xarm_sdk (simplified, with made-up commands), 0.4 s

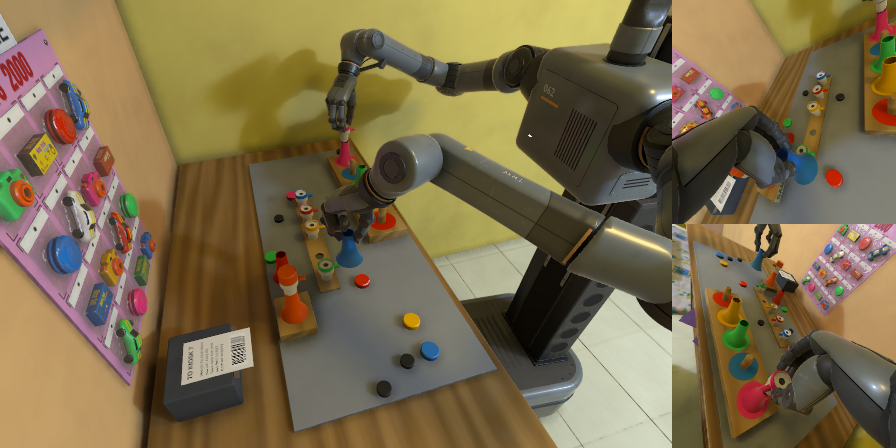R 528 -367 162, -3 2 -100, 67 74 0, 25, tips 16 27 123, 25 68 124, 6 69 124, -14 43 56. L 609 122 170, 0 0 -100, -77 64 0, 16, tips 17 -31 123, 25 -63 124, 6 -63 124, -14 -43 56. Base. Camera 702 615 626, -10 -75 -65, -99 16 -3
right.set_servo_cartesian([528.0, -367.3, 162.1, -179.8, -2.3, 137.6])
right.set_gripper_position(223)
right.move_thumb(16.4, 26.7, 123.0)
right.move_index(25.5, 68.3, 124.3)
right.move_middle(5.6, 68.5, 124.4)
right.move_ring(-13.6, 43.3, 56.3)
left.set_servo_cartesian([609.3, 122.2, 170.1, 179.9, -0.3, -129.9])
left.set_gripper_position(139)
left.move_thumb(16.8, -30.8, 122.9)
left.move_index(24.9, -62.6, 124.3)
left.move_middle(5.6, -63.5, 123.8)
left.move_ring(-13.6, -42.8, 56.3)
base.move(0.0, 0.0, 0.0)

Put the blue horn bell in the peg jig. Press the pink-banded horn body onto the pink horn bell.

right.set_servo_cartesian([528.2, -367.6, 155.4, -179.5, -2.1, 137.9])
right.set_gripper_position(90)
right.move_thumb(19.4, 52.0, 114.8)
right.move_index(24.4, 55.9, 121.1)
right.move_middle(5.6, 54.3, 119.2)
right.move_ring(-13.5, 43.4, 56.3)
left.set_servo_cartesian([608.9, 122.5, 170.4, 179.9, -0.3, -129.9])
left.set_gripper_position(7)
left.move_thumb(19.8, -52.3, 115.4)
left.move_index(23.9, -50.6, 120.8)
left.move_middle(5.6, -52.5, 119.8)
left.move_ring(-13.4, -42.4, 56.3)
